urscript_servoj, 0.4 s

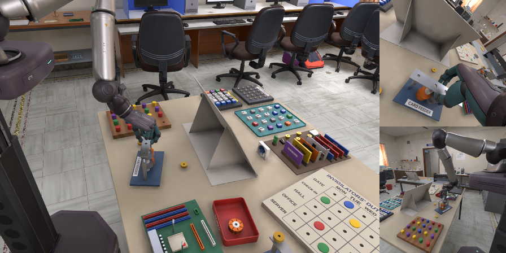R joints -41 77 -32 120 -7 -47 49, 462 47 143, 4 0 -100, 100 -1 4, 25, tips 15 24 124, 24 64 126, 6 65 125, -11 42 56, -22 42 51. Torso joints 943. Camera 604 -729 749, 1 82 -57, 100 1 4
servoj([-0.7191, 1.3440, -0.5518, 2.0891, -0.1245, -0.8179, 0.8617])
rq_move(189)
set_thumb([0.015, 0.024, 0.124])
set_index([0.024, 0.064, 0.126])
set_middle([0.006, 0.065, 0.125])
set_ring([-0.011, 0.042, 0.056])
set_little([-0.022, 0.042, 0.051])
set_torso([0.943])

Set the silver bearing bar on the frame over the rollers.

servoj([-0.7039, 1.3740, -0.5437, 2.0716, -0.1126, -0.8276, 0.8592])
rq_move(228)
set_thumb([0.017, 0.043, 0.119])
set_index([0.022, 0.053, 0.123])
set_middle([0.006, 0.058, 0.122])
set_ring([-0.011, 0.043, 0.056])
